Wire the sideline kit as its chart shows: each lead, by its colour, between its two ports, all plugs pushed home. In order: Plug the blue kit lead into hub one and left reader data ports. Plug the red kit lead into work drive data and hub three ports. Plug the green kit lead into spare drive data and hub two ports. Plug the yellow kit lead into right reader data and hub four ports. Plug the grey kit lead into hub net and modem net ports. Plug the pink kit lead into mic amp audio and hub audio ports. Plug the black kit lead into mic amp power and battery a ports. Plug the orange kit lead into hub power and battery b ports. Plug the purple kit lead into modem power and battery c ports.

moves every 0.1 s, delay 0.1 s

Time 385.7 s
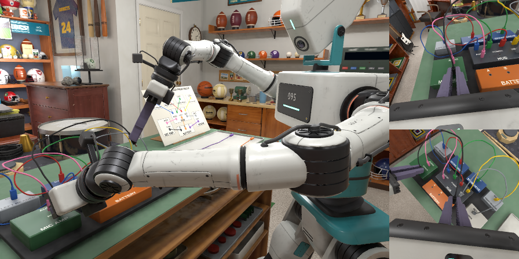C513 R460551426454589497494500600010e524489496 L427580382434557549559500581010e545533337

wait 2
L501504500
L501500500499500498514
L501499500
hold
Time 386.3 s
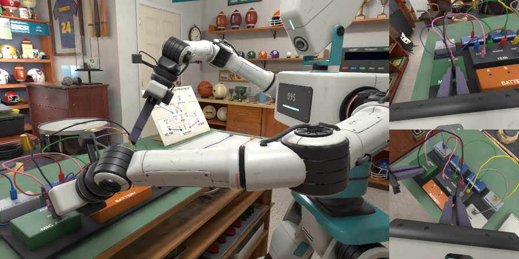C513 R459551426454589497494500600010e524489496 L427580382434558548559500581010e545533337

hold
hold
L500499499
L500498499
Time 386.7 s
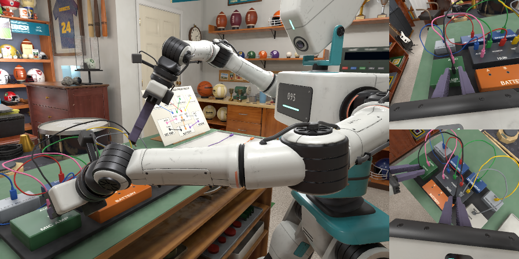C513 R460551426454589497494500600010e524489496 L427580382435558548559500581024e545532337

L505492496
R499501497500500501500 L511484491
R494504485500500505500 L515474488e514482482
R488508471500500511500 L518466488500501500500e515477482
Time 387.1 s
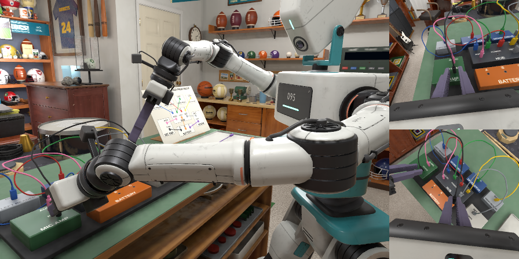C513 R459551425453588497494500600010e524490494 L430575380434558548559500581024e549528332

R484512460500500515500 L521463488498503497500e513475486
R481514454499500518500 L525465488495506493500e510475492
R481516457499500518500 L531471490491510490500e504476498
R484521465499499517500 L537480490488512487500
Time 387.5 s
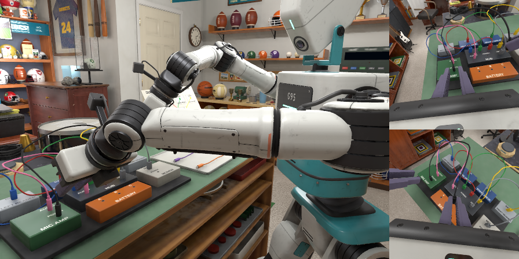C513 R452557408435576496494500600010e526496476 L440560375441565548564500577024e554517328

R487527477499499514500e498528481 L540485489486514486500
R490532488499500511500e492534492 L541486490484515485500
R492532496499500509500e490534499 L541487490483515486500
R494527499499500507500e494525500 L542486489483514487500
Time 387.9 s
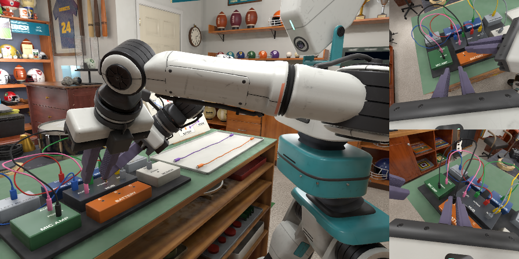C513 R447569399422562495494500600010e524509471 L457553370465584542578501563024e554507330

R497516500e497515500 L542487488482514488500
Re499505500 L542486489481515489500
L542487490481515490500
L541487490481514491500
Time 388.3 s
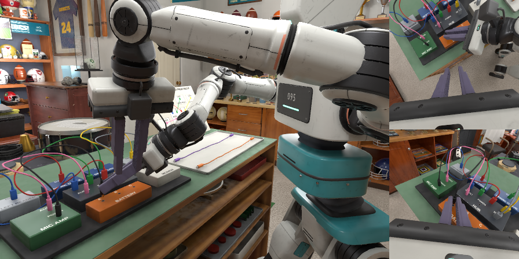C513 R446575399419559495494500600010e524513470 L473548366485595526588501547024e555501332

L537489490482513492500
L530490492485511494500
L517494495491506496500
hold
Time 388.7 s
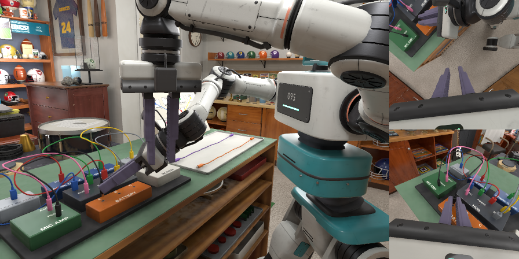C513 R446575399419559495494500600010e524513470 L489543362498600502595501530024e558494333

hold
hold
hold
R500500500
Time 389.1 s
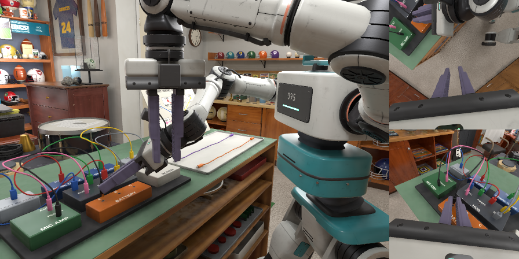C513 R446575399419559495494500600010e524513470 L490542362500600500596500528024e557493333

R499502500500500501500
R499505500e499506501
R500506500e498508502
R500505500e498508502
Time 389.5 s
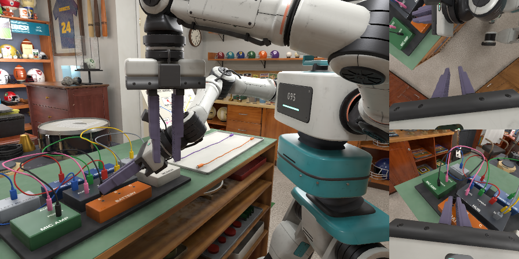C513 R446576399419558495494500600010e523515471 L490542362500600500596500528024e557494334

R500505500e498508501
R500505500e499506500
R500506500e500503500
R500506500
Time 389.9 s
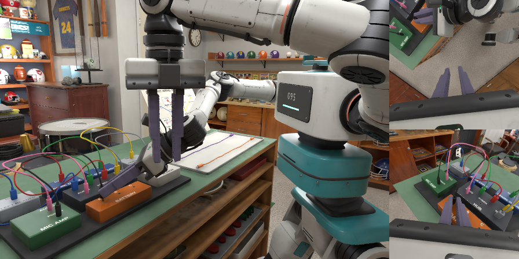C513 R446578399419558495494500600010e523517471 L490542362500600500596500528024e557494333

R500506500
R500508500
R500509500
R500511500
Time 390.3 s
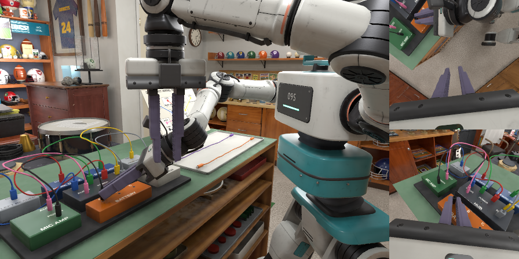C513 R446579399418557495494500600010e523518471 L491542362500600500596500528024e557494334

R500512500 L499501500
R500512500
hold
hold
